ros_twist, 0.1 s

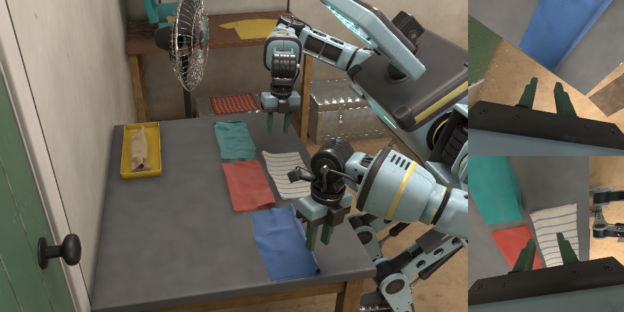R 458 -136 874, 5 2 -100, -100 0 -5, 41. L 497 369 871, 6 0 -100, -93 -37 -6, 32. Base. Camera 789 1066 1554, -13 -84 -53, -99 17 -2

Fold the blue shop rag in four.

right_twist: {linear: {x: 0.025, y: 0.183, z: -0.022}, angular: {x: 0.02, y: 0.10, z: 0.00}}
right_gripper: {position: 0.041}
left_twist: {linear: {x: -0.004, y: -0.027, z: -0.019}, angular: {x: -0.03, y: 0.04, z: -0.18}}
left_gripper: {position: 0.032}
cmd_vel: {linear: {x: 0.000, y: 0.000}, angular: {z: 0.00}}
